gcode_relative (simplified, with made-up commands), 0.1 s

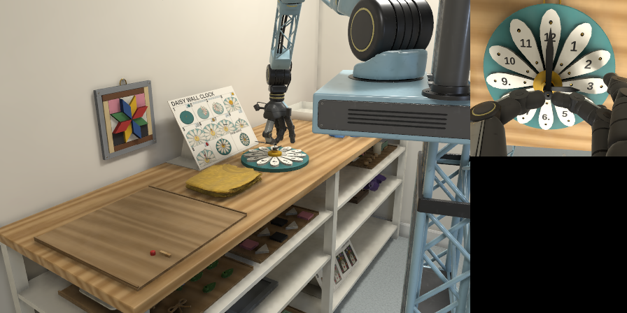R 495 -576 78, 3 2 -100, -24 -97 -3, 8, tips 0 -17 158, 30 95 176, 0 14 161, -30 94 176. Base. Camera 4 1023 583, 37 -87 -32, -93 -38 -3

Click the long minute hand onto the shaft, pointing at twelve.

G91 G1 X0.2 Y-0.2 Z-2.1 A0.0 B0.0 C0.0 S0.0
